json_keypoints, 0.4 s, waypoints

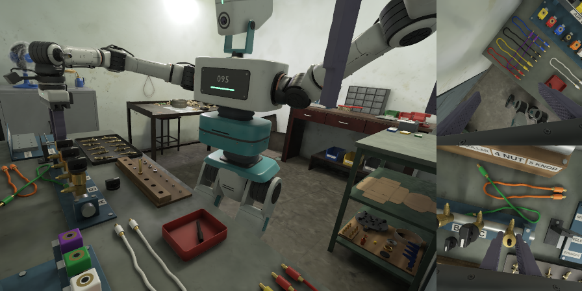R 556 -305 942, 0 0 -100, -13 -99 0, 27. L 463 464 1175, 0 0 -100, 59 -81 0, 128. Base. Camera 811 461 1195, -78 -54 -32, -59 81 8
{"right": {"points": [555.7, -305.3, 1062.3, 558.8, -281.7, 942.3, 552.8, -328.5, 942.2]}, "left": {"points": [463.0, 463.8, 1295.0, 506.9, 404.3, 1174.9, 419.7, 523.9, 1175.0]}, "base": [0.0, 0.0, 0.000]}

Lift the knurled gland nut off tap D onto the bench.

{"right": {"points": [555.9, -306.0, 1061.1, 553.1, -295.9, 941.2, 558.5, -315.1, 941.1]}, "left": {"points": [463.0, 462.9, 1294.8, 506.5, 403.8, 1174.4, 419.6, 523.6, 1175.2]}, "base": [0.1, 0.0, 0.000]}
